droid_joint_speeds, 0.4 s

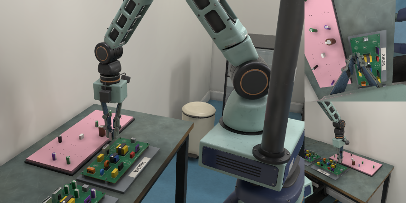R joints -28 30 -18 117 15 35 75, 450 95 66, 1 0 -100, -97 -24 -1, 13. Torso joints 354. Base. Camera -236 931 630, 49 -78 -39, -85 -53 0

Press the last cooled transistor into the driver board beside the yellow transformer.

[-0.06, 0.06, 0.00, 0.05, 0.06, -0.11, 0.17, 1.00, 0.000, 0.000, 0.000, 0.000]
